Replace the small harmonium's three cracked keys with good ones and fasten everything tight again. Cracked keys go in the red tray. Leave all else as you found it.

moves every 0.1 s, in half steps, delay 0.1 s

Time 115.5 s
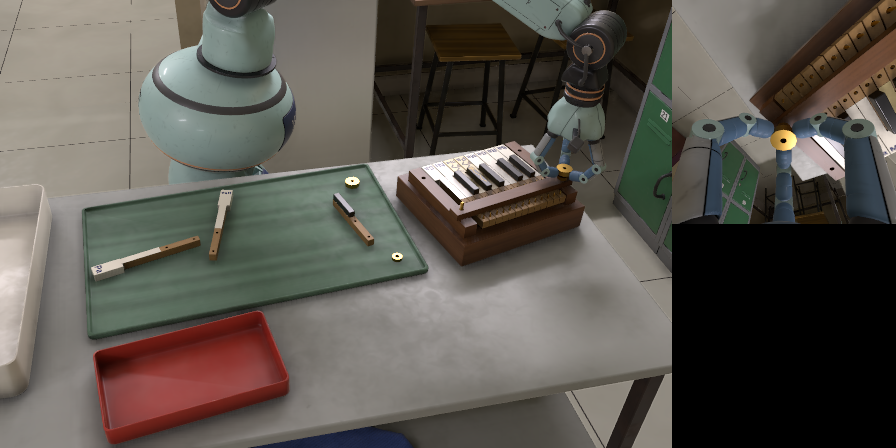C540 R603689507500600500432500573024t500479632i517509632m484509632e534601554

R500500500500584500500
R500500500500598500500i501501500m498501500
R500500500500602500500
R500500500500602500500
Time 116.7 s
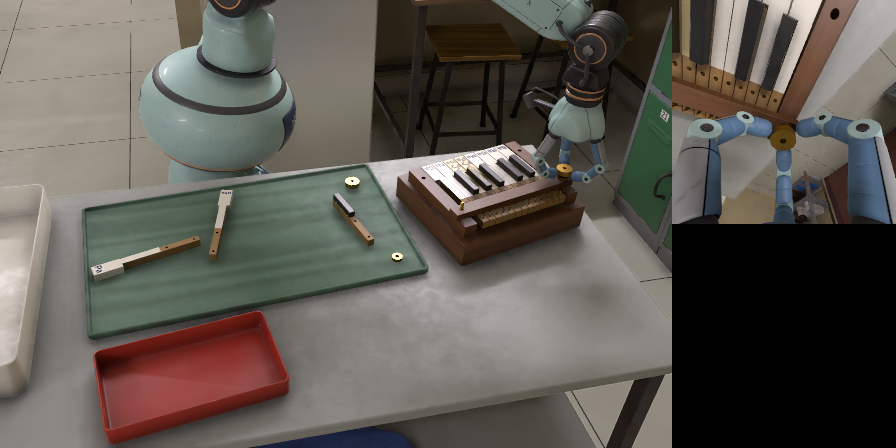C540 R604689507500600500599500511030t500477632i520512632m480511632e534602554

R500500500500602500500
R498500498500602500500
R500500500500602500500
R500500500500602500500
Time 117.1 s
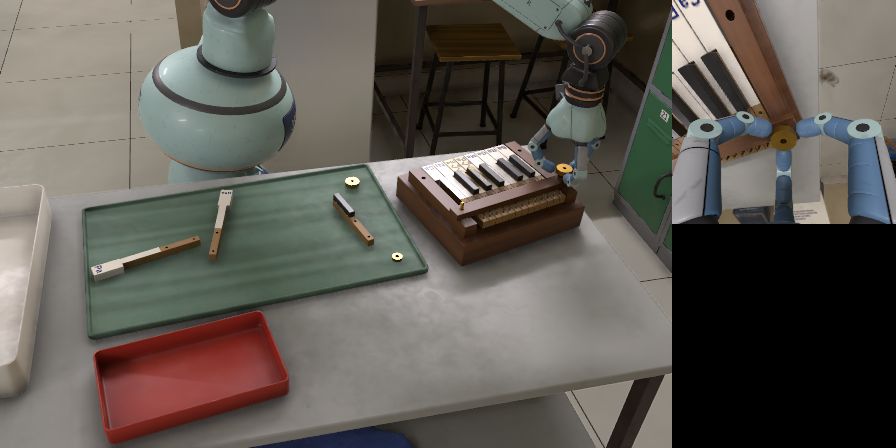C540 R604689507500600500579500438030t500477632i520512632m480511632e534602554

R500500500500602500500
R498500500500602498500
R498500500500602498500
R500500500500602500500
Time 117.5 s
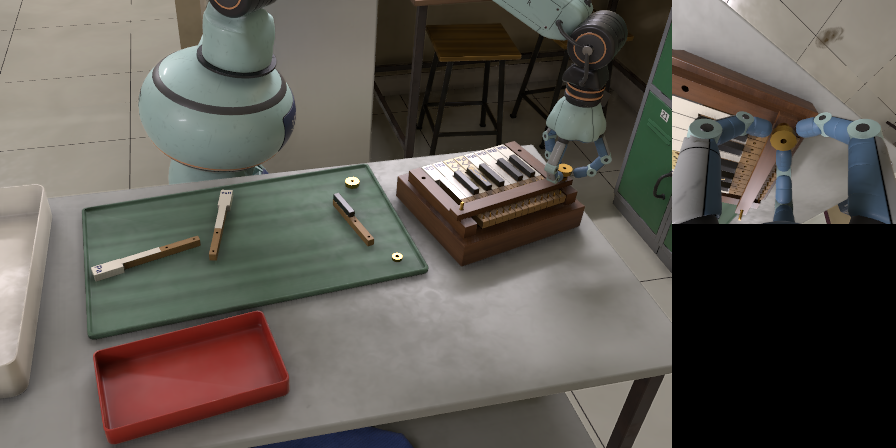C540 R604689507500600500523500403030t500477632i520512632m480511632e534601554

R500500500500600500500
R500500500500602500500
R500500500500602500500
R500500500500604500500
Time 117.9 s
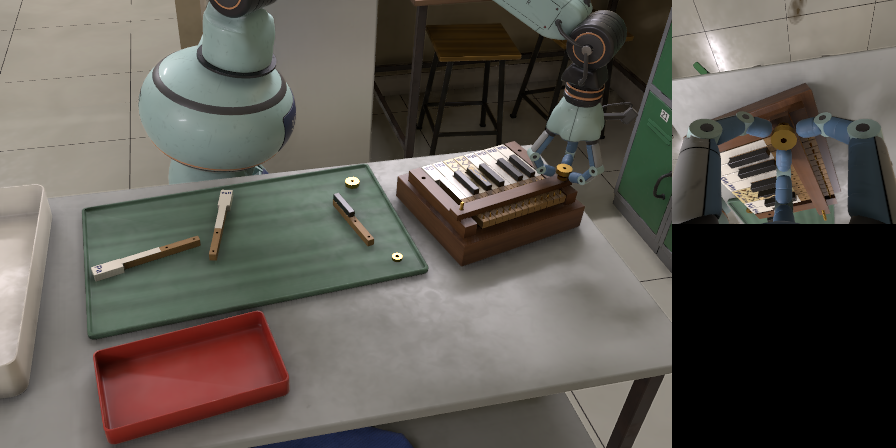C540 R603689507500600500448500415030t500477632i520512632m480511632e534601554

R500500500500602500500
R500500502500602500500
R500500502500604500500
R500500500500602500500
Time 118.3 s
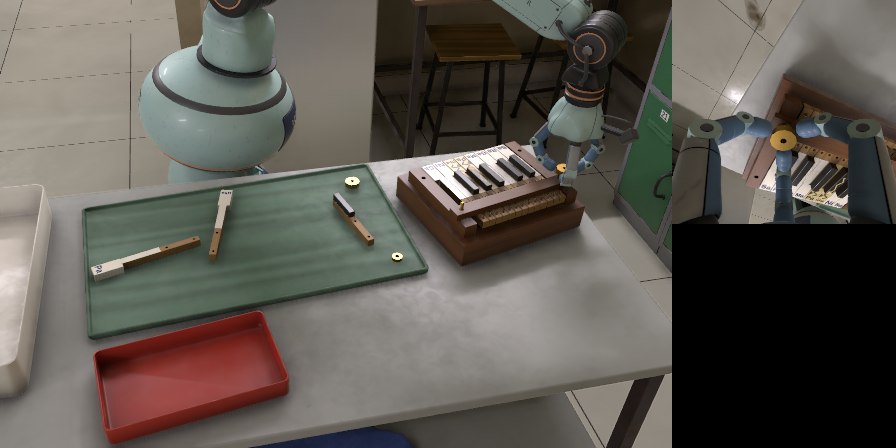C540 R603689507500600500403500477030t500477632i520512632m480511632e534602554

R500500500500594500500
R500500500500558500500
R500500500500520500500
hold
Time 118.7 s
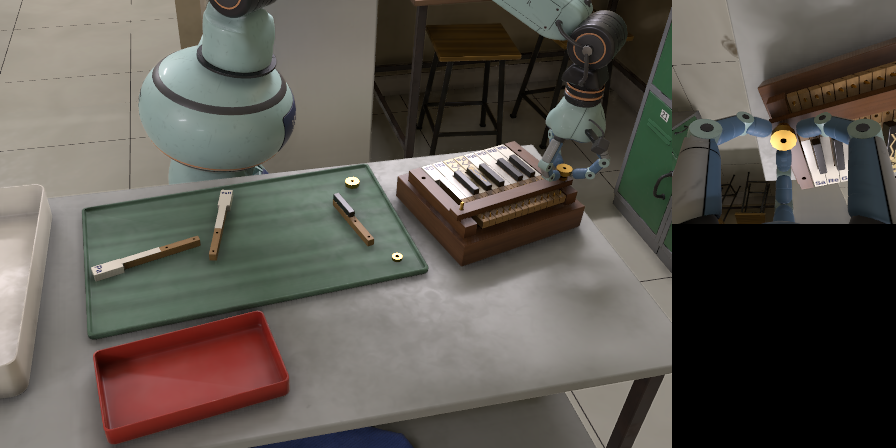C540 R603689507500600500408500540030t500477632i520512632m480511632e534602554

hold
R500500500500498500500t500505500i496497500m504498500
R500500500500496500500
R500500500500492500500i496497500m504498500
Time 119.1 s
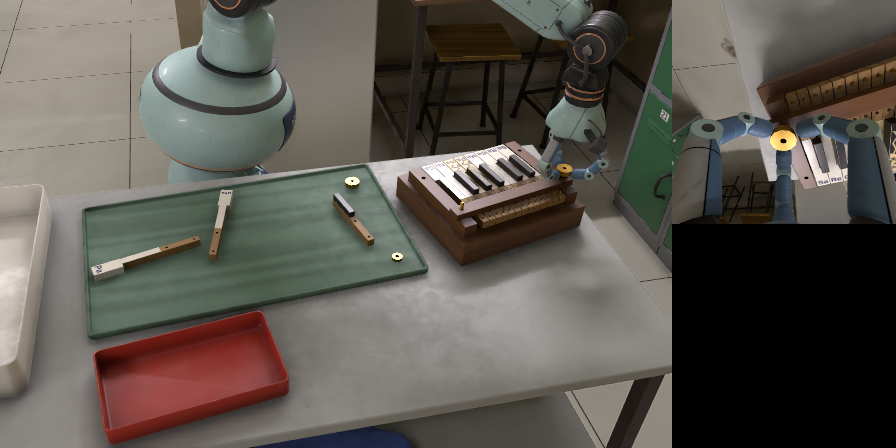C540 R603689507500600500408500540026t500479632i518511633m482510632e534602554

R500500500500482500500t500498500i498499500m502499500
R500500500500450500500t500501498i497498498m502499498
R500500500500416500500t500503497i495497496m505497496
R500500500500402500500t500504498
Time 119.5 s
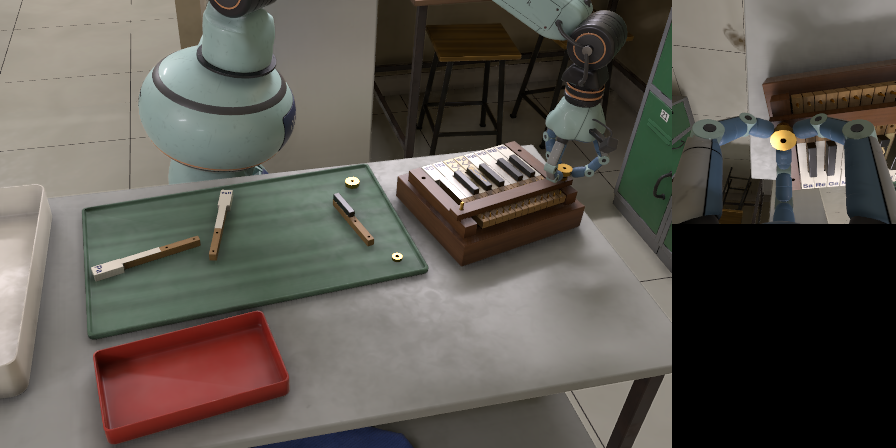C540 R603689507500600500400500504023t500480632i516510632m483509632e534602554

R500500500500398500500t500504499i495497497
R500498500500398500500m505498498
R500498500500398500500
R500498500500398500500i495496497m504497498
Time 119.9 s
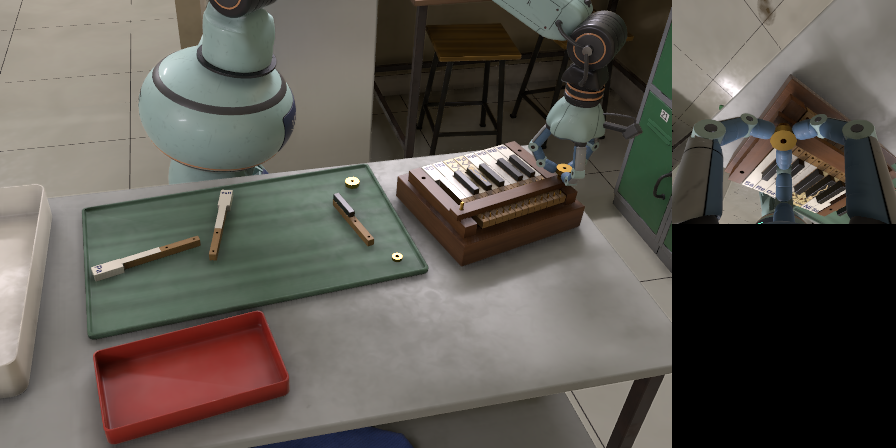C540 R603689507500600500420500440022t500481632i516510632m484509632e534602554

R500500500500398500500
R500500500500398500500
R500498500500398500500
R500498500500396500500
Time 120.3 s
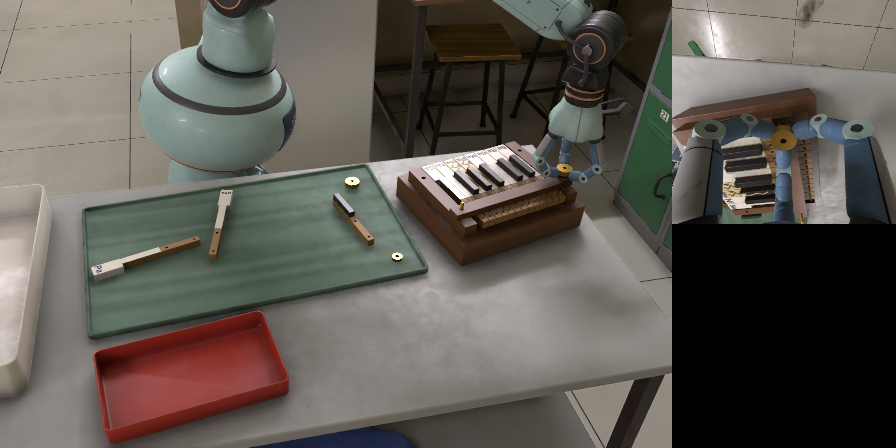C540 R603689507500600500486500401022t500481632i516510632m484509632e534602554

R500500500500398500500
R500500500500398500500
R500500500500398500500
R500500500500398500500
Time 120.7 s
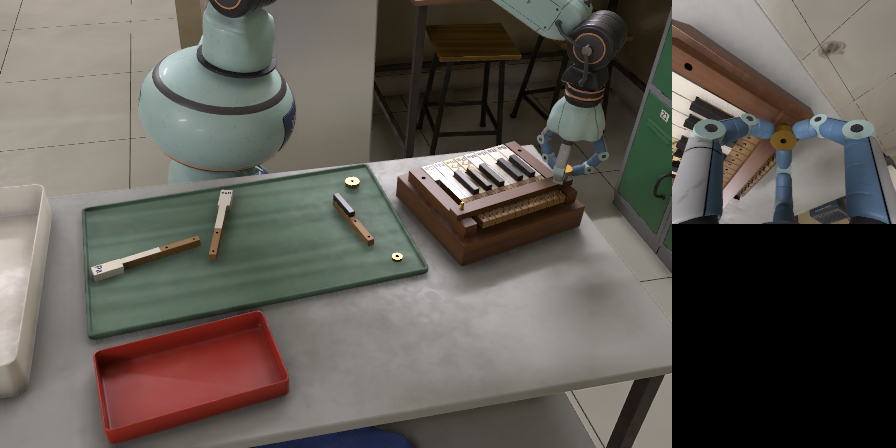C540 R604689507500600500567500426022t500481632i516510632m484509632e534602554

R500498500500398500500
R500498502500398500500
R500500502500400500500
R500500500500396500500
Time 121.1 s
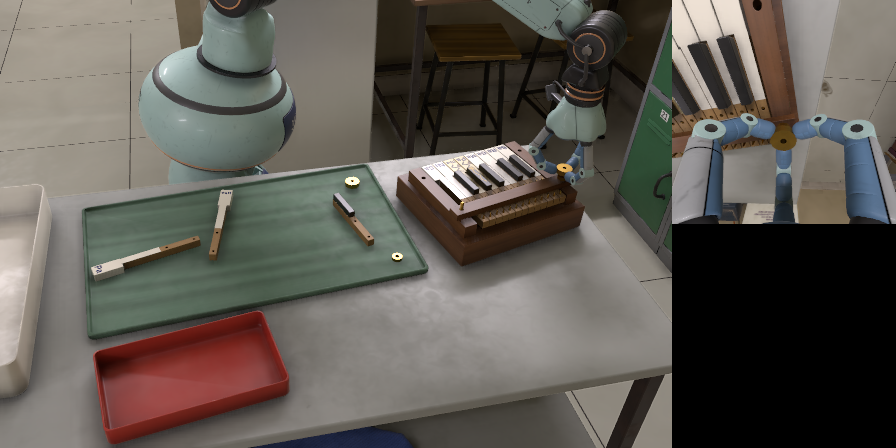C540 R604689507500600500599500484022t500481632i516510632m484509632e534602554

R500498500500396500500
R500498500500396500500
R500500500500398500500
R500500500500398500500i496496497
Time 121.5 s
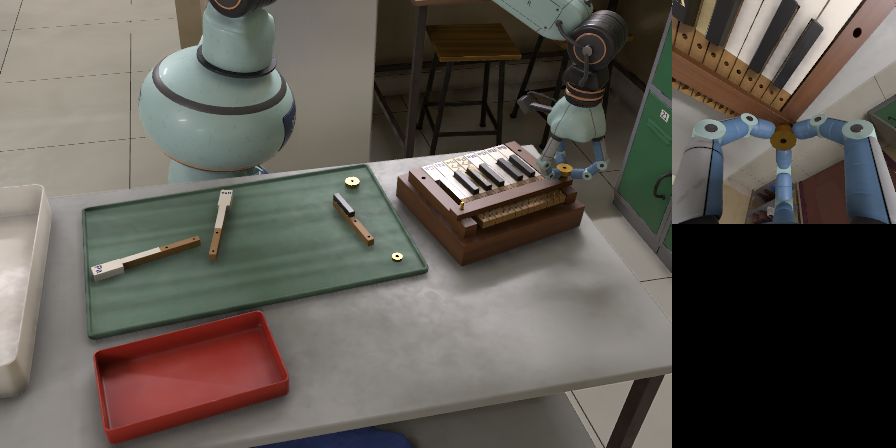C540 R604689507500600501575500566022t500481632i516510632m484509632e534602554

R500498500500398500500
R500500500498398500500
R500500500498398500500
R498498500500398500500
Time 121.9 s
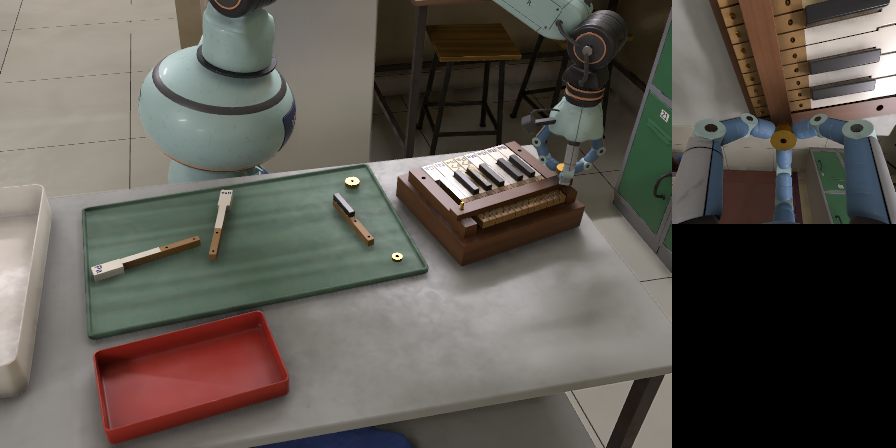C540 R604689507500600500516500599022t500481632i516509632m484509632e534602554

R498500500500398500500
R500500500500398500500
R500500500500406500500
R500500500500442500500
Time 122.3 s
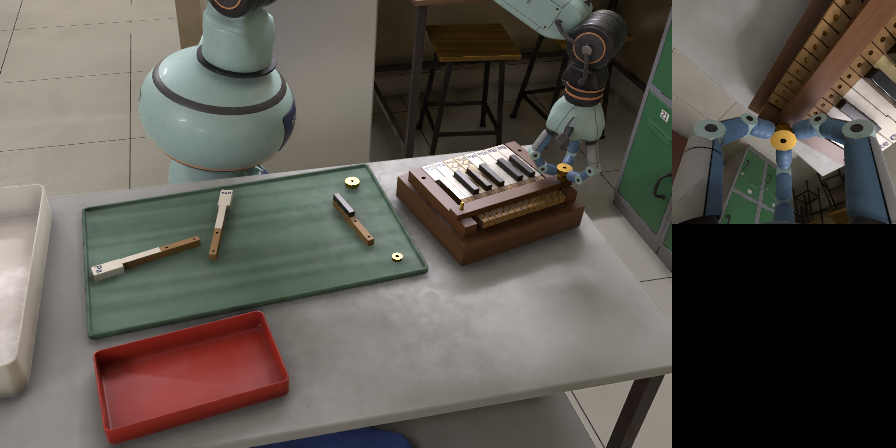C540 R603689507500600500443500582022t500481632i516509632m484509632e534601554

R500500500500478500500
hold
hold
Rt500502499i498498499m502498499
R500500500500504500500t500501500i499500500m501500500
